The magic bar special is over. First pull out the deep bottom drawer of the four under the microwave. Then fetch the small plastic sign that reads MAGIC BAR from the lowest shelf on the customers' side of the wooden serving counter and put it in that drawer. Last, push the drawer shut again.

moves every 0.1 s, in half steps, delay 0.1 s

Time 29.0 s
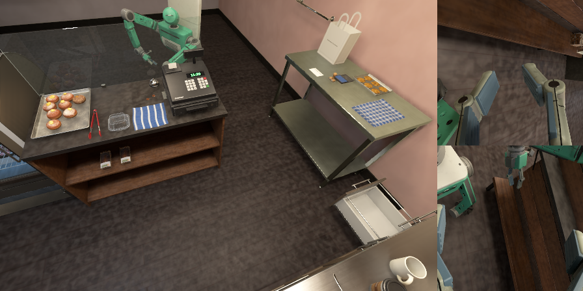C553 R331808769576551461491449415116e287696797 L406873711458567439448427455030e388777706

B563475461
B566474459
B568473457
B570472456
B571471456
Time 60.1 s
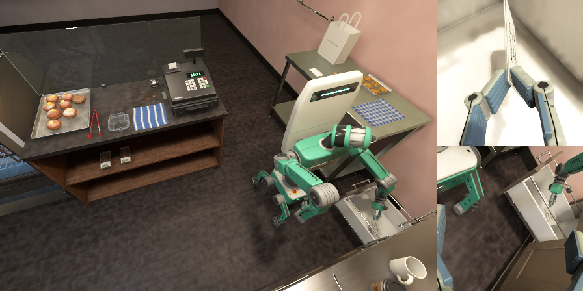C553 R681827373571551548570449451116e635715347 L847902375483560422402486511003e809799412

L500546494
L497530497
L496520499
L498508499
L498504499
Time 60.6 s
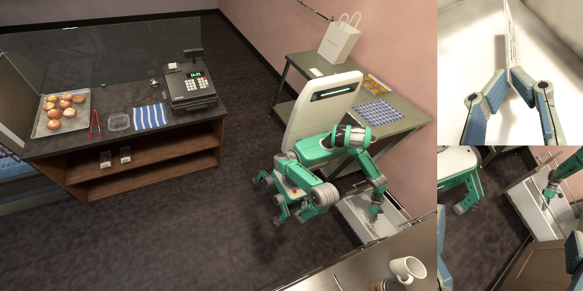C553 R681827373571551548570449451116e635715347 L847914373483560422401487511003e807811420

hold
hold
hold
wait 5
L498494499500502500518
hold
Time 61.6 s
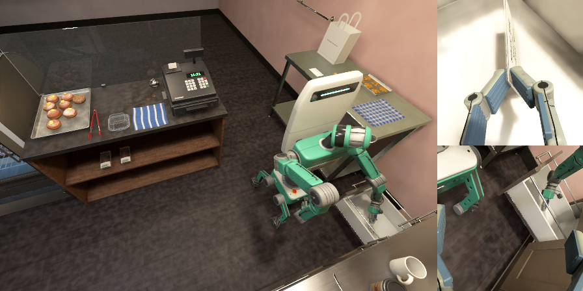C553 R681827373571551548570449451116e635715347 L847915373484560422401487510003e807813421

L499494502
hold
hold
hold
L499494502
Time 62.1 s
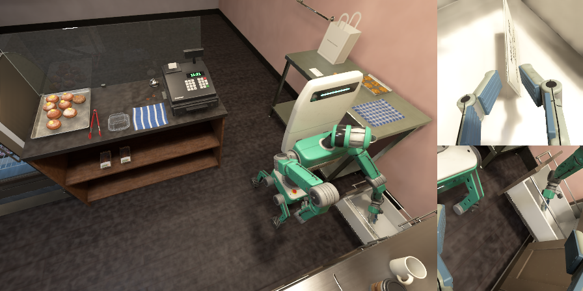C553 R681827373571551548570449451116e635715347 L847915373483560422402487511024e807813421

L499490504
L499480510500498500500
L500470515
L499458516499496502500
L495442517500492506500e513440468
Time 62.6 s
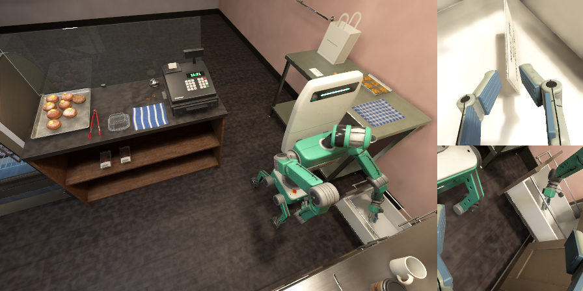C553 R681827373571551548570449451116e635715347 L847912374484560422401487510024e808809418

L489422518499488510500e514418460
L482406513500482515500e509402455
L474398509499478516500e503394455
L470390504498474520500e504386464
L461394505500472523476
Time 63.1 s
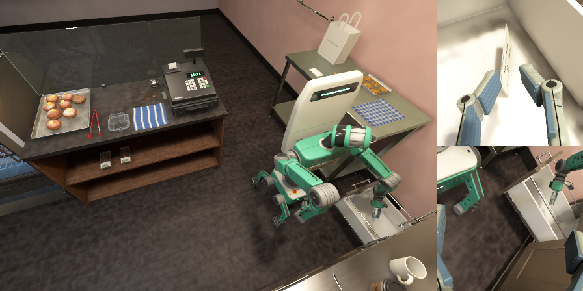C553 R681827373571551548570449451116e635715347 L844893378489558420403478497024e810787408

L448402506500472523500
L435416510500472523500
L421432513498472522500
L408448517498472522500
L395460517500474521500
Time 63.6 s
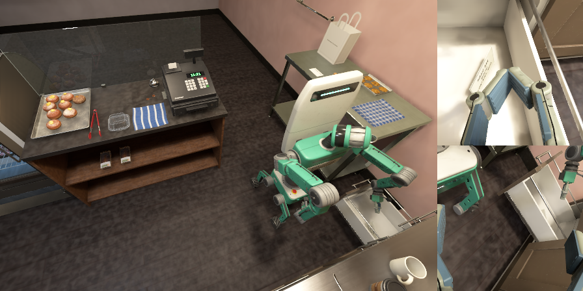C553 R681827373571551548570449451116e635715347 L830870380499557418412460474000e808761402

L390466520500474521500e484464491
L388468522498474520500
L389470524498472520500
L391474525500474521500
L397482533500474521500e495512494
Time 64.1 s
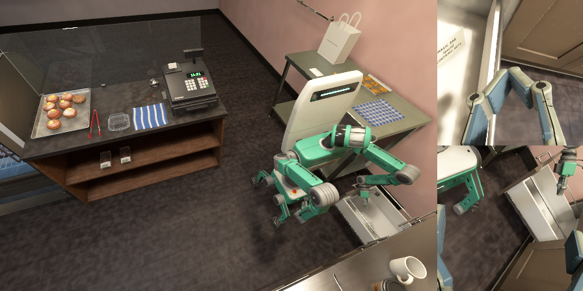C553 R681827373571551548570449451116e635715347 L803862386509557418430446454000e803752399

L404492543498474520500e504540499
L414504558498474520500e513566504
L426516570498474520500e512592508
L437528582499476518500e513612514
L443536588499476518500e508628523
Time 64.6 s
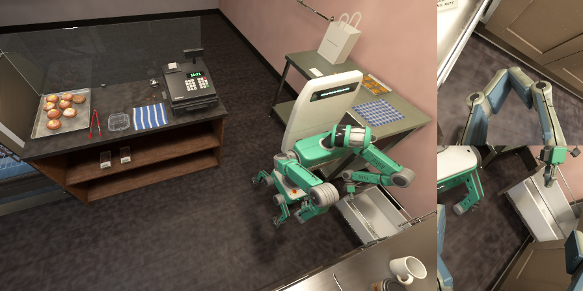C553 R681827373571551548570449451116e635714347 L779861398518559421453435440000e804764399

L460538588499474518500e513622535
L482534584498474520500e521598543
L513530579498474520500e534568554
L540526570500472521500e546534557
L558520558500474521500e553504555
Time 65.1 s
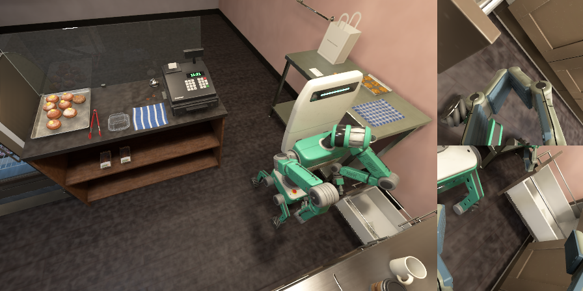C553 R681827373571551548570449451116e635715347 L772871419525562426480429433000e808792408

L565514548501476519500e554482551
L560510536500480515500e546476542
L547506524499486510500e533478530
L529502515500492506500
L512498508
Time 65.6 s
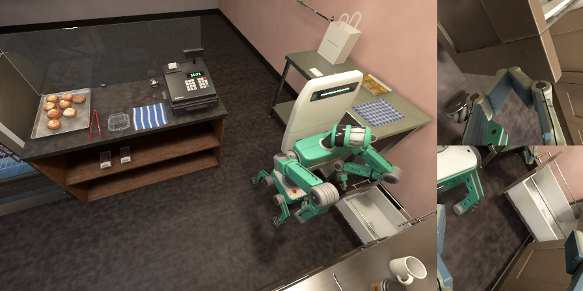C553 R681827373571551548570449451116e635715347 L787875431529566431503427432000e820790420

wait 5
L500498500
hold
hold
L498498499
hold
hold
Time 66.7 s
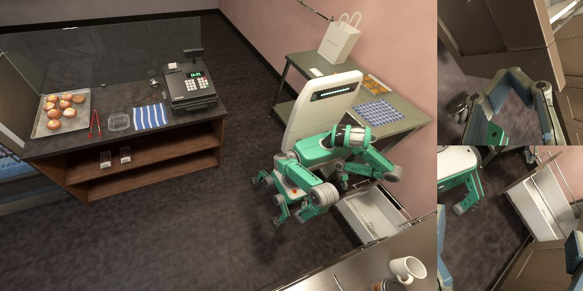C553 R681827373571551548570449451116e635715347 L789875431529567432505427431000e821789421

L501496498
L502496494
L504498487
L506498479500498500500
L510496465
L513496456
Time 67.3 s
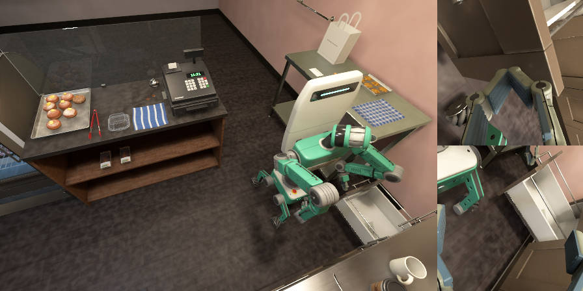C553 R681827373571551548570449451116e635715347 L790876429530567432506427431000e821787420

L519498443e498456485
L524498430499500498500e501448484
L529498415e496440478
L533496408e493438479
L535494402e490438478
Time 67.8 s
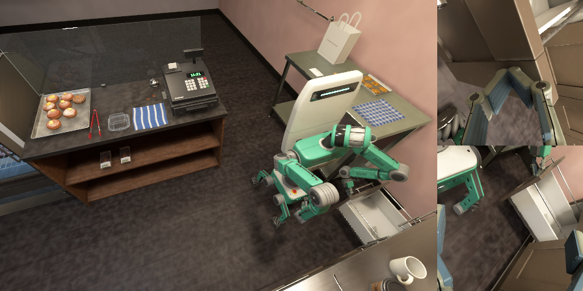C553 R681827373571551548570449451116e635715347 L795876414531567432506428431000e821776416

L537494400e487444480
L538494399e487448480
L538494397e488452484
L538494397e484462483
L538494397e482470482
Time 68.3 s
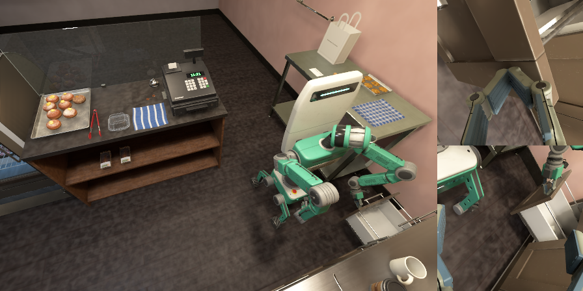C553 R681827373571551548570449451116e635714347 L804876389530567432506428431000e818762411

L536494398e480480482
L537494400e480486482
L535494400e480492482
L537494400e480496482
L533494408e480504482
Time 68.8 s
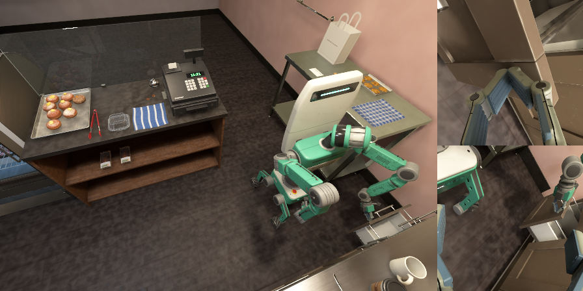C553 R681827373571551548570449451116e635714347 L813876364530567432506427431000e813756407

L531494415e480506482
L525496428e484510485
L522496440e487512488
L517496455
L513496464
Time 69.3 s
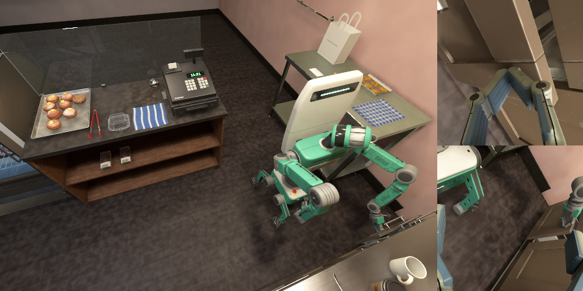C553 R681827373571551548570449451116e635714347 L821876343530567432506427431000e809757403

L510496474
L506496481
L503496488
L502496494
L501496496
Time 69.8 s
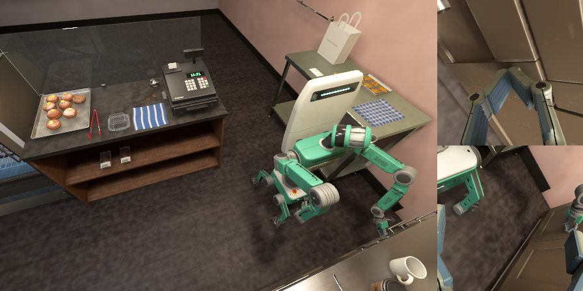C553 R681827373571551548570449450116e635714347 L823876336530566432505427432000e807759401

hold
hold
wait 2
L493494510
L488490519
L477486535
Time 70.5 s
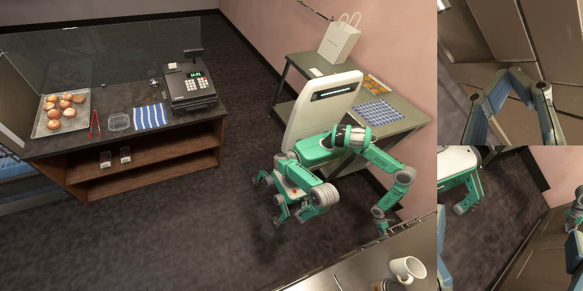C553 R681827373571551548570449451116e635714347 L823875336530566432505427432000e807759401

L467484549500500500540e505480506
L451478567500500500540e506472508
L442474577500500500540e506474508
L435470581500500500540e501474504
L436470577500500500540e498476501
